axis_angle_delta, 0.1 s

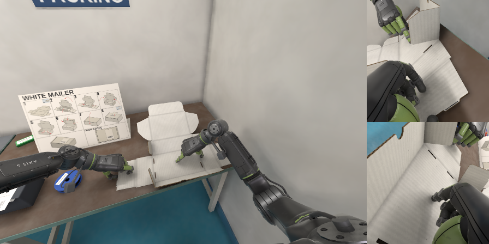R 478 -182 862, 19 -4 -98, 10 99 -2, 72, tips 15 -11 122, 15 108 123, 6 44 74, -10 40 66, -22 39 60. L 492 120 852, 7 -18 -98, 9 98 -18, 23, tips 17 -20 108, 17 -72 108, 7 -44 74, -10 -40 66, -21 -40 59. Base. Head -18 40. Camera 99 -26 1426, 73 -24 -64, -31 -95 0

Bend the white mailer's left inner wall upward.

right position: -0.3 -0.2 -2.0; rotation: -0.90 0.43 -0.03 4.1; gripper: 5.7; thumb: 0.3 0.4 0.1; index: 0.4 -1.7 0.5; middle: 0.0 0.0 0.0; ring: 0.0 0.0 0.0; little: 0.0 0.0 0.0
left position: 0.0 -0.5 -0.2; rotation: -0.87 0.42 -0.28 0.4; gripper: 2.2; thumb: 0.1 -0.2 0.0; index: 0.0 0.0 0.0; middle: 0.0 0.0 0.0; ring: 0.0 0.0 0.0; little: 0.0 0.0 0.0
base: 0.0 0.0 0.0
